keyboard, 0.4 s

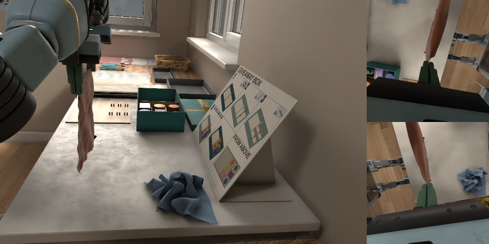R -232 196 696, -4 97 24, 99 1 14, 2. L -261 193 920, 3 97 -25, -99 0 -15, 2. Base. Camera 444, 3 35 94, 100 -7 0

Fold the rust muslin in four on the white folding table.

-
